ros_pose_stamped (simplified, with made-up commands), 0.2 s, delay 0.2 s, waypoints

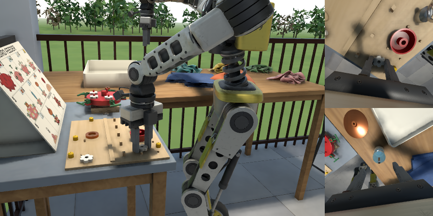R 368 -258 1047, 0 0 -100, 0 -100 0, 76. L 272 401 822, 0 0 -100, -66 -75 0, 32. Base. Camera 157 1058 1163, 9 -94 -32, -99 -10 3
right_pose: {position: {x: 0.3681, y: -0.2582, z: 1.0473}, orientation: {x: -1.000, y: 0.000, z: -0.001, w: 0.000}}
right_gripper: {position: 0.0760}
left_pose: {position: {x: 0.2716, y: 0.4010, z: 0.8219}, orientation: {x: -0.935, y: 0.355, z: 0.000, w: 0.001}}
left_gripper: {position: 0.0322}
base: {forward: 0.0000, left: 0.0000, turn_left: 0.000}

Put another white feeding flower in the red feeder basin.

right_pose: {position: {x: 0.3680, y: -0.2581, z: 1.0468}, orientation: {x: -1.000, y: 0.000, z: 0.000, w: 0.000}}
left_pose: {position: {x: 0.2810, y: 0.3813, z: 0.8673}, orientation: {x: -0.917, y: 0.400, z: -0.001, w: 0.002}}
left_gripper: {position: 0.0000}
base: {forward: -0.0001, left: 0.0000, turn_left: 0.000}
